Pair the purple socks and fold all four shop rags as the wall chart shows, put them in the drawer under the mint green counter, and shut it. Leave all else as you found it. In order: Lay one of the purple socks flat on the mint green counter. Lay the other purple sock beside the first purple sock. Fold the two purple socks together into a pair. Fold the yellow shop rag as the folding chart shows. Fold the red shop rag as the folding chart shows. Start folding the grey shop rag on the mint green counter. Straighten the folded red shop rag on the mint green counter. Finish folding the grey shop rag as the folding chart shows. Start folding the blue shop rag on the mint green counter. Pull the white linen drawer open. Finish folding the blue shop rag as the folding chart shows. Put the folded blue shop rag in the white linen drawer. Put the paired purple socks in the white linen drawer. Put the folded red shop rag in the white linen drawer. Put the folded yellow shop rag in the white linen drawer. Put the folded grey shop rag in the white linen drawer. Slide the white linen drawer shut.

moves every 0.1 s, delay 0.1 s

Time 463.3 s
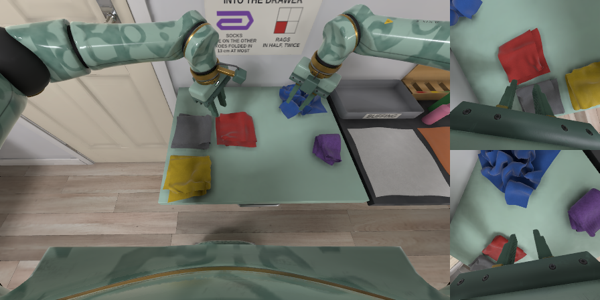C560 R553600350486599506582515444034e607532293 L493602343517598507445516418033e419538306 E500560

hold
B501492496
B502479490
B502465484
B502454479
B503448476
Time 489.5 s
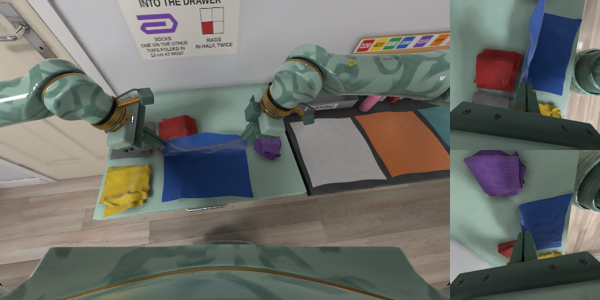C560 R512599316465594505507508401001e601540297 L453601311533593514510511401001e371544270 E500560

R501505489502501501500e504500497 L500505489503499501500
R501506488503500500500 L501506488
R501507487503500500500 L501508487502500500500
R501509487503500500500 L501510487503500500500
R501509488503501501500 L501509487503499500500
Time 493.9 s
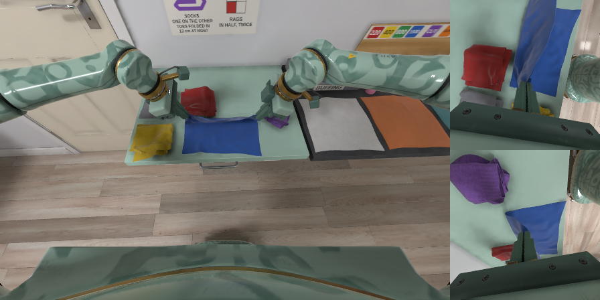C560 R525605343465592515497515401001e604543296 L466608343533593519503518402001e389549291 E500560

R506500514500501500500 L506499516 B484501505
R506499513500502500500 L506499516 B485501505
R506500513 L505500516 B486501505
R505499513 L505499514500501500500 B486501504
R505499512 L505499513 B487501504
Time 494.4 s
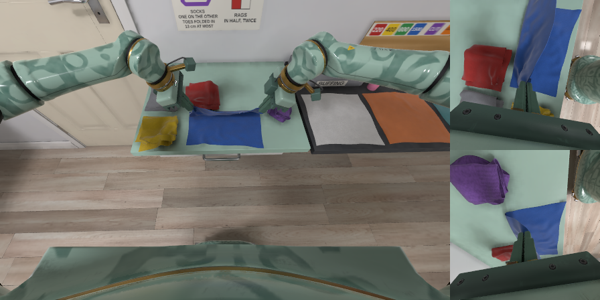C560 R528606350465592516495515401001e602543297 L469608351533593518502519402001e395549295 E500560

R505499510501501500500 L505499512501501500500 B488501504
R504500510 L505499512 B489501504
R504500510500501499500 L504499511 B489501503
R504499508 L504499509 B490500503
R504499507500501500500 L503499508 B492500503
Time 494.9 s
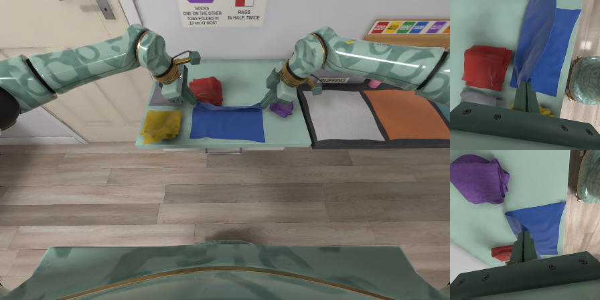C560 R530606356466593516494515401001e600543298 L471608358533593518500519402001e401549298 E500560

R503500506 L503499507500501499500 B493500502
R502500506 L502499507 B494501502
R502499504 L502500505 B495501502
R502499503 L502499503 B496500501
R501500502 L501500502
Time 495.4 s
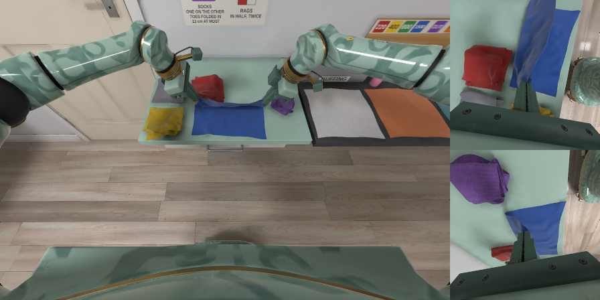C560 R532605359466592516493515401001e599543298 L472608361534592517499519402001e404549299 E500560

L501499501 B499500500
R500499500
hold
hold
hold
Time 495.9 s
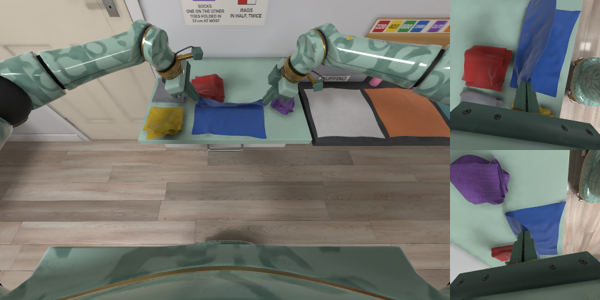C560 R532605359466592516493515401001e599543298 L472608362534592517499519402001e405549299 E500560

hold
hold
R500502496 L500502496
R499506493501500500500 L500505493501500500500
R499510489 L499510489
R499513486501500500500 L499513487501500500500
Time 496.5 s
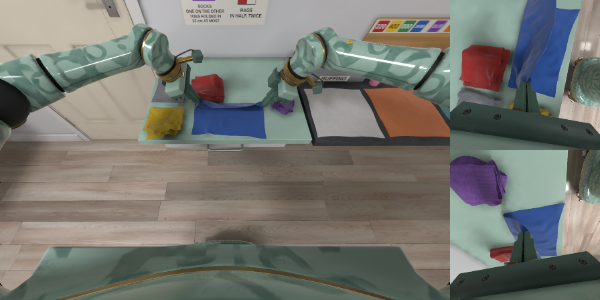C560 R531607358466592517493516401001e599544298 L472610360534592518499519402001e404549299 E500560

R499514486501500500500 L499514487501499500500
R499514487 L499514487
R500512489 L499513488
R500512490 L499513490
R499512491 L499512492
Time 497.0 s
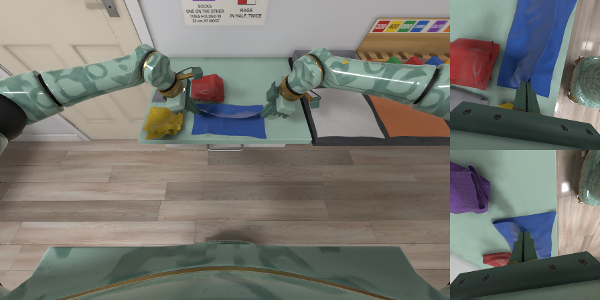C560 R531614351466592518493517402001e602547295 L472617353534592519500520402001e400553296 E500560

R499511491 L500512492
R500509493 L500509494
R500506496 L500505496
R500503498
L500501499
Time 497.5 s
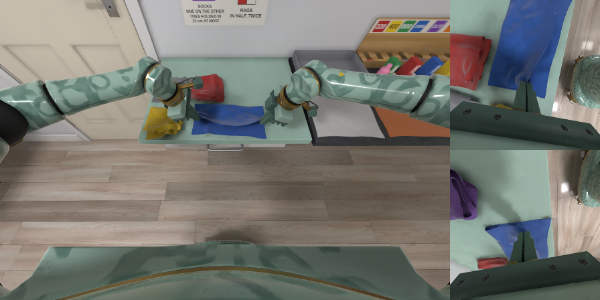C560 R531619348466592518493517402001e603550294 L472622351534592519500520402001e399556294 E500560

L500500499
hold
hold
R500501497 L499501498
R500503495 L499504495
R500506492 L499506492
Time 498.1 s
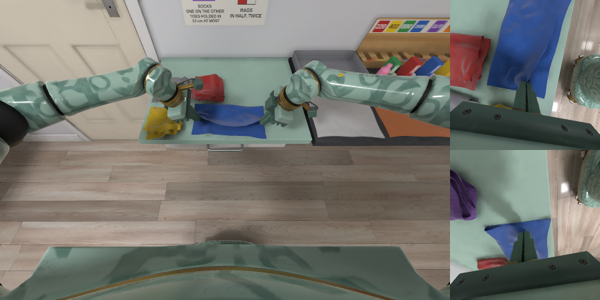C560 R531620348466592518493517402001e603550294 L472622350534592519500520402001e399556294 E500560

R500508491499500500500 L499507491499500500500
R500508491 L499507492
R500505493 L500506493
R500503495 L500504495
R500501497 L500502497
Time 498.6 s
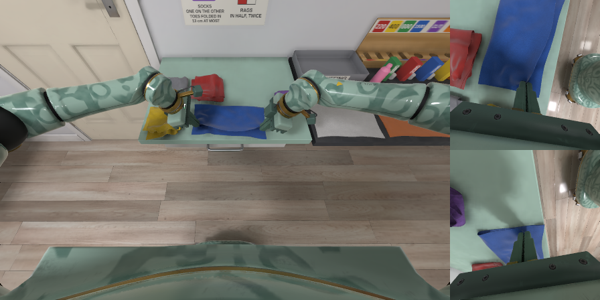C560 R531623344466592517493516401001e604552293 L471626346534592518500519402001e397558293 E500560

R500500498 L500500498
R500500499
R500500499
hold
hold
R500499499500500500510 L500500500500500500510
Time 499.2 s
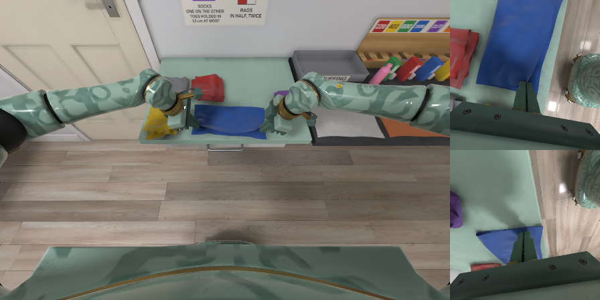C560 R531624343466592517493516401001e605552293 L471626345534592518500519402001e397558292 E500560

R500499499500500500506 L500500499500500500507
hold
L500499499500500500497
hold
L500499500500500500506
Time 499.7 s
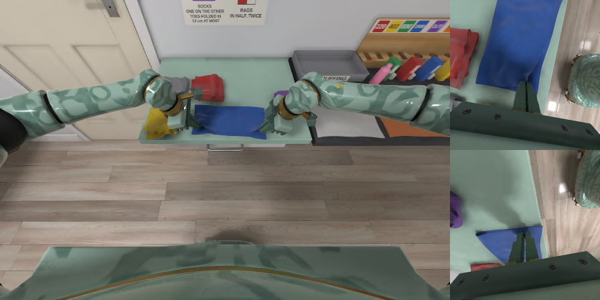C560 R531624343466593517493515401005e605552292 L471626345534592518500519402002e397558292 E500560

R500500500500500500506 L500499500500500500509
hold
L500500499
R500499499
hold
hold
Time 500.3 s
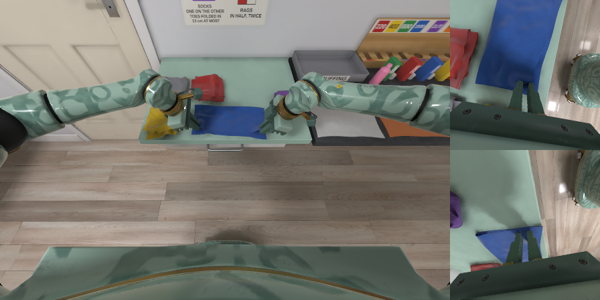C560 R531624343466593517493515401011e605552293 L471626345534592518500519402011e397558292 E500560

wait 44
R500500499500500500505 L500499500500500500505
hold
L500499499
hold
R501498499 L499499499
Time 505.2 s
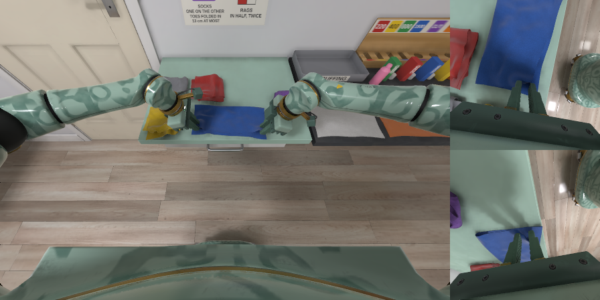C560 R531624343466593517493515401016e605552292 L471626345534592518500519402016e397558292 E500560

R502497499 L497498500
R505495499499499500500 L495495500499501500500
R507494499498499500500 L493493499498501500503
R509492499498500500503 L491492499
R509490499498500500500 L490491499498500500500
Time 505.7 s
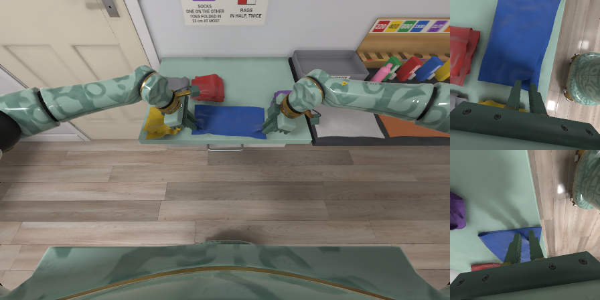C560 R533622343466593515494514401016e606551292 L469624345534593516499517401019e396557292 E500560

R509487499497500499500 L490487499497500501500
R510484499496500497500 L490484499496501503500
R511481498495500495503 L490481499495501506503
R511477498495499492500 L490477499494501508500
R510478498495499492500 L491478498494500508500
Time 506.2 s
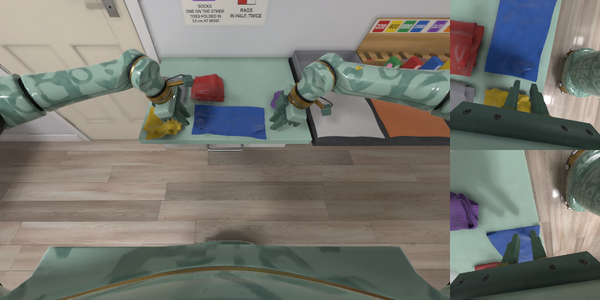C560 R539614342471595509495508400022e608546291 L464617345529595510498511401022e394552292 E500560

R507482499495500493500 L493482498496500507500
R504488499497500495500 L496489499497500505500
R502494499 L498495499
R501499499499500499503 L499498499499501500503
L500499499500500500500
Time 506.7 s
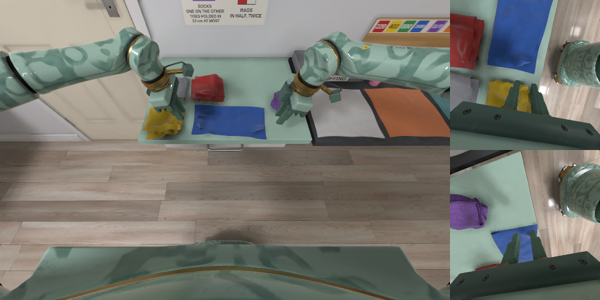C560 R541608341479598504496503400022e606539294 L461610345521598504497504400022e396545295 E500560

R500499500500500500500
R500499500
L500499500
hold
hold
R500500499
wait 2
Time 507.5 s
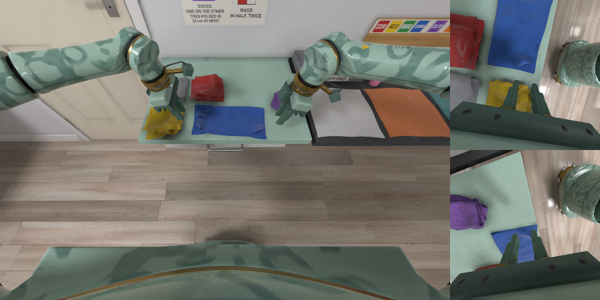C560 R541608341479598503496502400025e606539294 L461610345521598504497504400025e396545295 E500560

R500500499
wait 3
R496501497501499499500
R491502493502499499500
R484503488503499498500
R478504484504499497500
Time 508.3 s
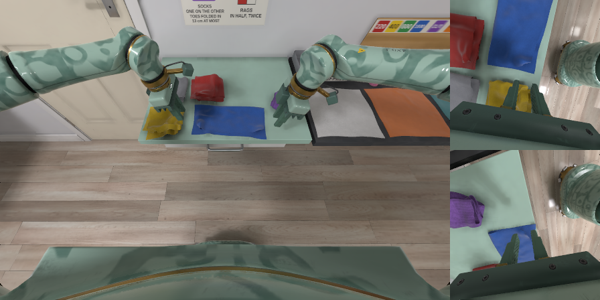C560 R539609340480598505497504400025e605540294 L461610345521598504497504400025e396545295 E500560

R473505481506499496500
R471506480507499496500
R471507482507499496500
R472508484506500495500
R473509487507501495500
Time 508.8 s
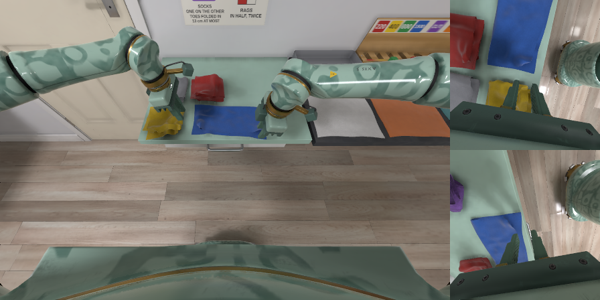C560 R525612331487598515499515401025e599541298 L461610345521598504497504400025e396545295 E500560

R474511489508501495500
R475513490509502495500
R475515490510502495500
R474516491511502495500
R474517492512502495500e457506510
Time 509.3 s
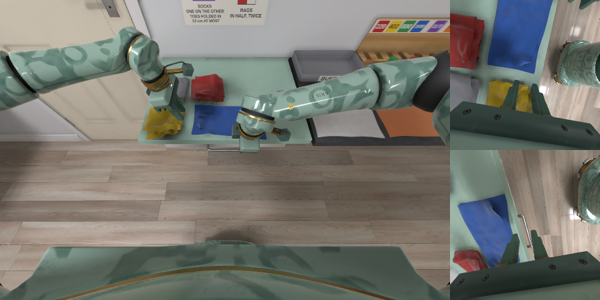C560 R512620325497595530498530405025e583543305 L461610345521598504497504400025e396545295 E500560

R476517493512503495500e452500509
R477517494512502495500e450499507
R479516496512502496500e451500503
R480515497512501497500e454500500
R482515499512501497500e455501497
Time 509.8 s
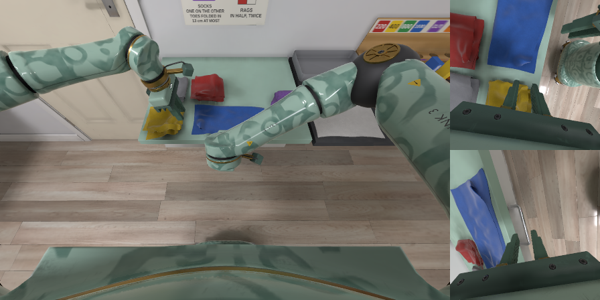C560 R500629322507587550497550413025e559545309 L461610345521598504497504400025e396545295 E500560

R483516501512500497500e456505494
R484515504512500497500e456504491
R484515506513500497500e456504488
R485514507512500498500e459506486
R487512507511499498500e466508485
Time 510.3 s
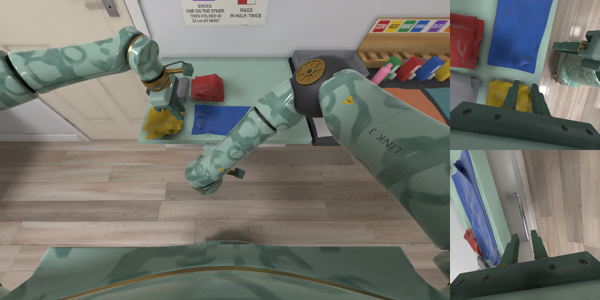C560 R491637324512573567500568427025e535547305 L461610345521598504497504400025e396545295 E500560

R491509505508499499500e477507488
R494506503505500500500e485506492
R497503501503500500500
hold
hold
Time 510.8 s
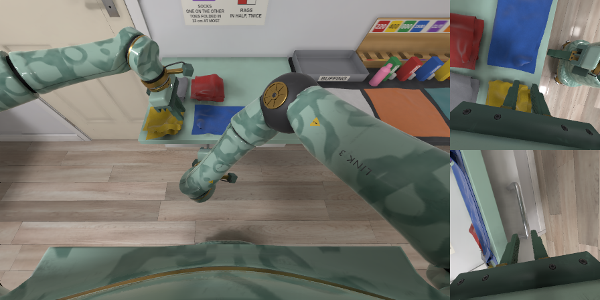C560 R488641327513565575501576435025e524550299 L461610345521598504497504400025e396545295 E500560

hold
R500499500
hold
R500498501
hold
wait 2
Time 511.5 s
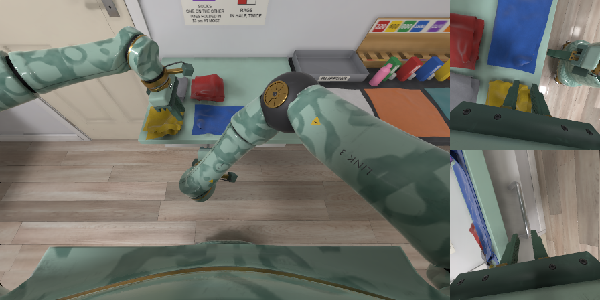C560 R488641327513565575501576435025e524550300 L461610345521598504497504400025e396545295 E500560

R501503502
R502506506
R502510511
R503513516
R503514517
R503514516
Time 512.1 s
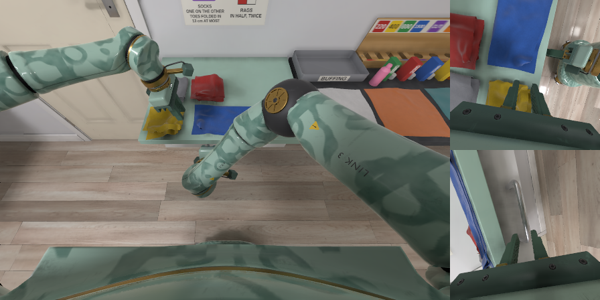C560 R489645331513565575501576435025e525554300 L461610345521598504497504400025e396545295 E500560

R502511512
R502508509
hold
hold
hold
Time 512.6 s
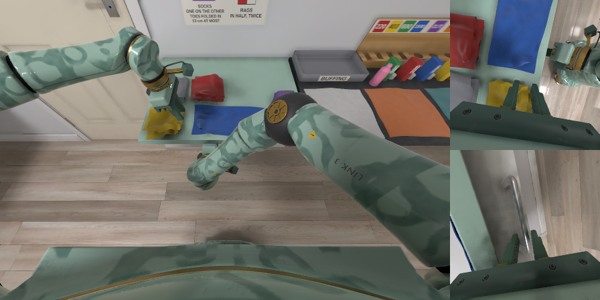C560 R490651338513565575501576435025e527559299 L461610345521598504497504400025e396545295 E500560

hold
R500501500
R500502501500500500493
hold
hold
hold
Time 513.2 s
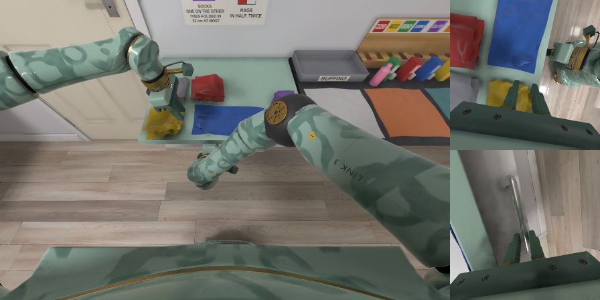C560 R490651338513565575501576434018e527559299 L461610345521598504497504400025e396545295 E500560

R500499499500500500494
hold
R500499500
R500499500500500500496
hold
R500499500500500500496
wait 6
R500499498
R500499495499499500500
R500499491498499500500
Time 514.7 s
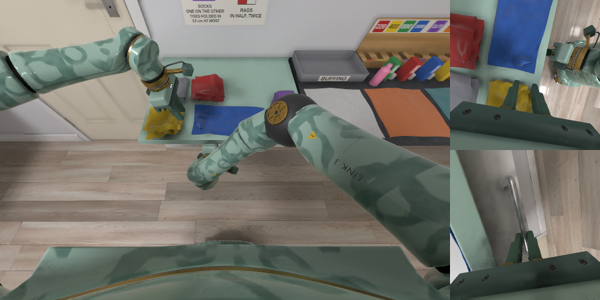C560 R490651337513565575500575434012e527559299 L461610345521598504497504400025e396545295 E500560

R500499486497499500500
R500500485496499500500
R500500486496499500500
R501500489
R501500491498500500500
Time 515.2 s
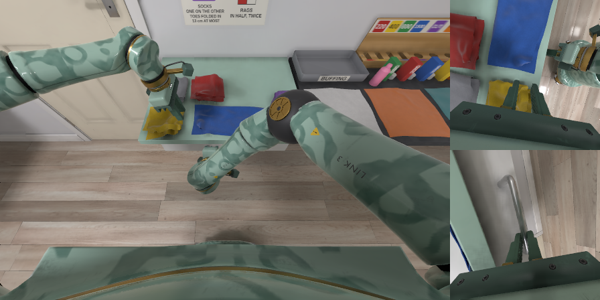C560 R490651332511569572501572431012e528558300 L461610345521598504497504400025e396545295 E500560

R501500495498500499500
hold
hold
hold
R501500495498499500500
R501500491495499500500
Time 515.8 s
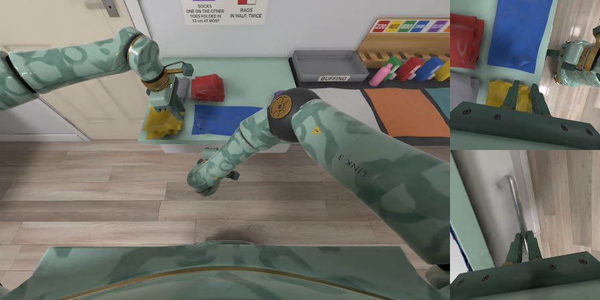C560 R490651330511570571501571429012e528557300 L461610345521598504497504400025e396545295 E500560

R501501486492499500500
R501501481490499500500e513500505
R501502478489499500500e518504505
R501502478489499501500
R501503478489499501500
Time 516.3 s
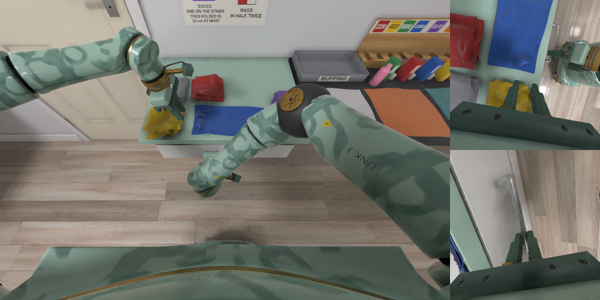C560 R490651323509579561501561421012e533557302 L461610345521598504497504400025e396545295 E500560

R501503478489499501500
R501503477489499501500
R502504477489499501500
R502504477489499501500
R502504477489499501500
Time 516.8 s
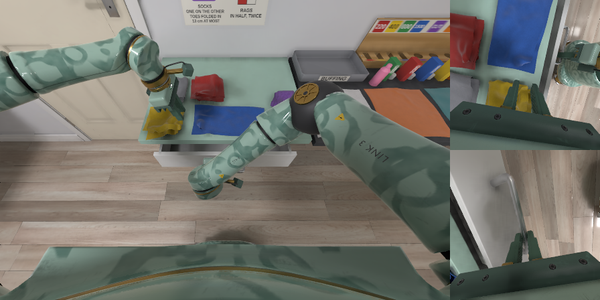C560 R489652312506588546501546411012e538556304 L461610345521598504497504400025e396545295 E500560

R502504477489499500500
R502505477490499500500
R502505477490499501500
R502505478490499501500
R502505480491499501500
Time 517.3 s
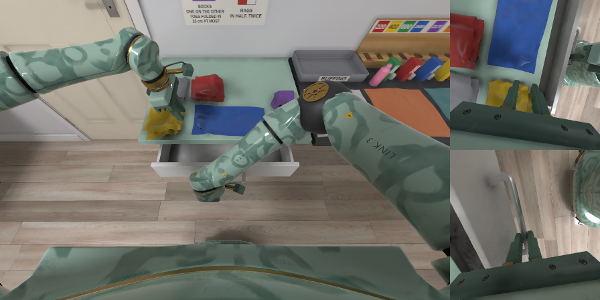C560 R489652302503595531501531405012e542557305 L461610345521598504497504400025e396545295 E500560

R502505481492499501500
R502505483493499501500
R502505484493499500500
R502504485494500500500
R502504485494500500500
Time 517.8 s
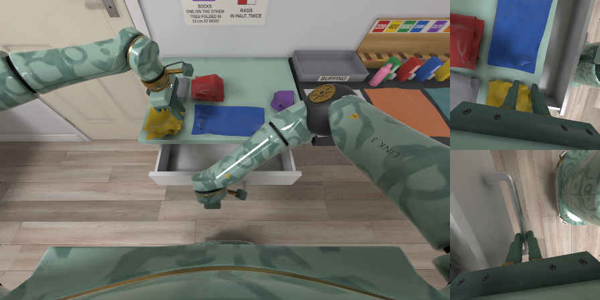C560 R489652293500598519501519402012e545559305 L461610345521598504497504400025e396545295 E500560

R502504488495500500500
R502504492
R502504496498499500500
hold
hold
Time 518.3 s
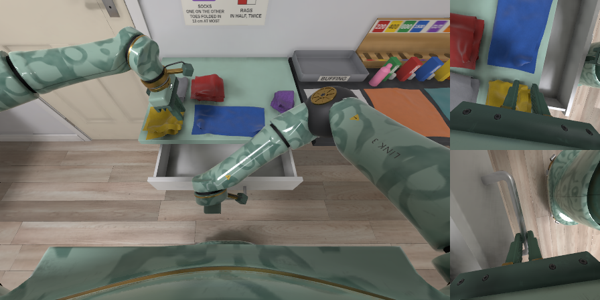C560 R489652288500599513501513401012e546560304 L461610345521598504497504400025e396545295 E500560

R501502494499500500507
R500500490498500500500
R500500491
hold
R500500498
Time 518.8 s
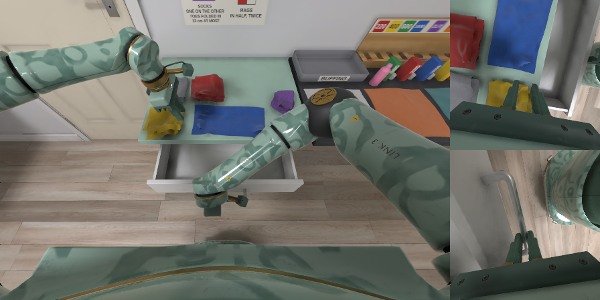C560 R489652286499599511501511401012e546561304 L461610345521598504497504400025e396545295 E500560

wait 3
R500500493498500499500
R500500489
R500500490498499500500
hold
hold
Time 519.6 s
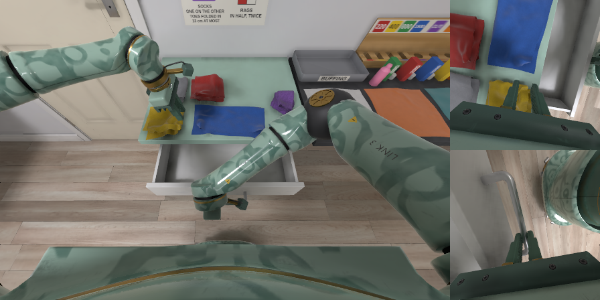C560 R489652283500600509501509400012e546561304 L461610345521598504497504400025e396545295 E500560

hold
R500500494499500500500
R500500490498500500500
R500500491
hold
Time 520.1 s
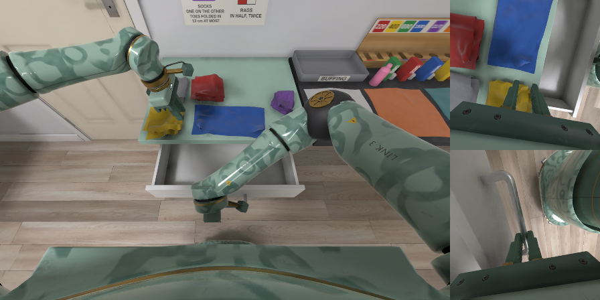C560 R489652281500600507501507400012e546562304 L461610345521598504497504400025e396545295 E500560

hold
hold
R500500494499499500500
R500500490498499500500
R500500490
hold
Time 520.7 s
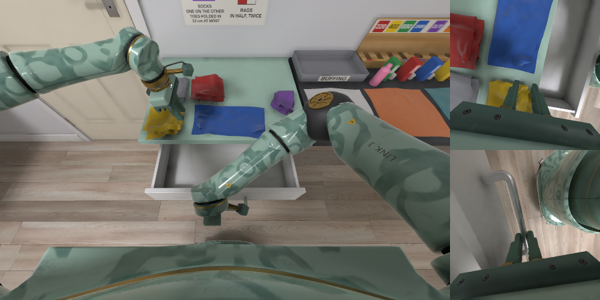C560 R489652278499600506501506400012e546562303 L461610345521598504497504400025e396545295 E500560

hold
hold
R500500494498500500500
R500500490
R500500491
hold
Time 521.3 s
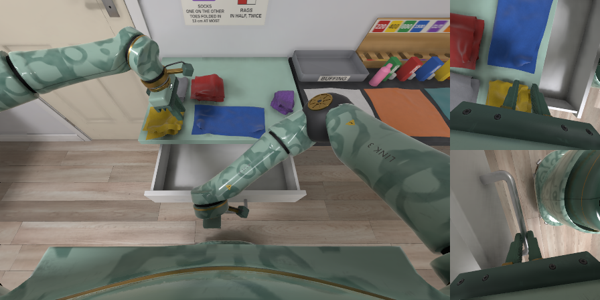C560 R490652276499600504501504400012e545563303 L461610345521598504497504400025e396545295 E500560

hold
hold
R500500494
R500500490
R500500491
R500500495
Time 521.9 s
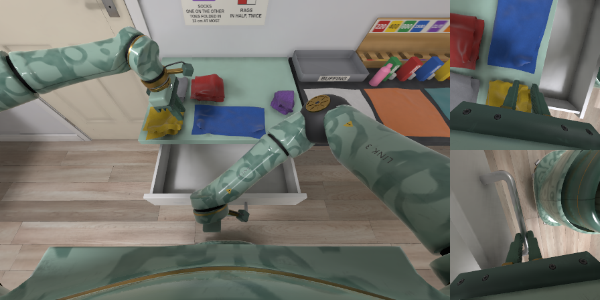C560 R490652274499600504501504400012e545564303 L461610345521598504497504400025e396545295 E500560

hold
hold
R500500494
R500500490
R500500491
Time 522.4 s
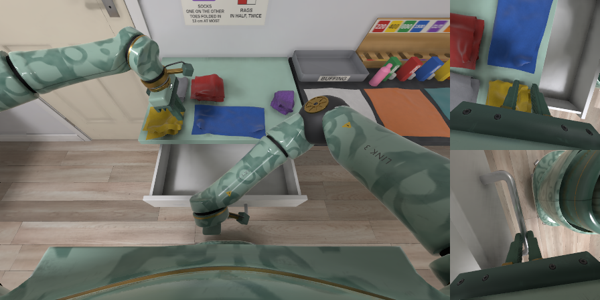C560 R490652272499600504501504400012e544564302 L461610345521598504497504400025e396545295 E500560

hold
hold
R500500499499499500510
hold
R500500500500500500508
